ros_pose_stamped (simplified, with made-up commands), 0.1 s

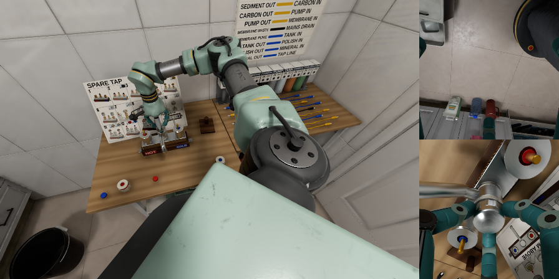R 521 -364 141, 0 0 -100, 79 -61 0, 33, tips 0 -26 147, 21 12 147, -20 12 147. L 344 385 337, 0 0 -100, 0 -100 0, 142, tips 0 82 147, 71 -41 147, -71 -41 147. Base. Head -57 50. Camera 66 -64 652, 34 -54 -77, -84 -54 0
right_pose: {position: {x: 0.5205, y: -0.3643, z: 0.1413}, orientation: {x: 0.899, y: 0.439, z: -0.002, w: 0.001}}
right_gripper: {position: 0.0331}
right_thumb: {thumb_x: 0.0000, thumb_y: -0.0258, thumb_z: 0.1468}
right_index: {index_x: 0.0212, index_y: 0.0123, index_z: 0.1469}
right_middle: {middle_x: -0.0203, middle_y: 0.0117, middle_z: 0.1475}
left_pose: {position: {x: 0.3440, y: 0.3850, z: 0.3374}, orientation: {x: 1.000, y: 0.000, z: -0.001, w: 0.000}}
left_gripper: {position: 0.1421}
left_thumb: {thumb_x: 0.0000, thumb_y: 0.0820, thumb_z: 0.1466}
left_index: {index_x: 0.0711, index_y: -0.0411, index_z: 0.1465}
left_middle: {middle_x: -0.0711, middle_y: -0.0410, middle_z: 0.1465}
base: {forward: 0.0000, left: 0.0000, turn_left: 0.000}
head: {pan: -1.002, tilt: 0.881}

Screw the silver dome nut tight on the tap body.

right_pose: {position: {x: 0.5205, y: -0.3641, z: 0.1410}, orientation: {x: 0.899, y: 0.439, z: -0.002, w: 0.001}}
right_gripper: {position: 0.0150}
right_thumb: {thumb_x: 0.0000, thumb_y: -0.0008, thumb_z: 0.1348}
right_index: {index_x: -0.0068, index_y: -0.0037, index_z: 0.1289}
right_middle: {middle_x: 0.0087, middle_y: -0.0043, middle_z: 0.1285}
left_pose: {position: {x: 0.3442, y: 0.3851, z: 0.3373}, orientation: {x: 1.000, y: 0.000, z: -0.001, w: 0.000}}
